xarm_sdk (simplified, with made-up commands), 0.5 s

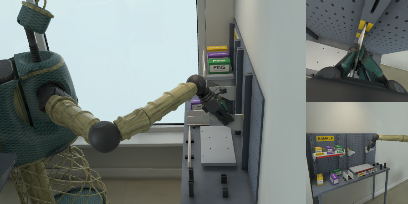R 755 -654 1041, 52 -28 -81, -49 -87 -1, 3. Base. Camera -29 -1779 1898, 32 82 -48, 91 -40 -9
arm.set_servo_cartesian([755.4, -653.8, 1040.6, -179.1, -36.1, -29.8])
arm.set_gripper_position(21)
base.move(0.0, 0.0, 0.0)

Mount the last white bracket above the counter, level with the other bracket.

arm.set_servo_cartesian([753.8, -652.9, 1028.8, -179.0, -35.6, -29.9])
arm.set_gripper_position(0)
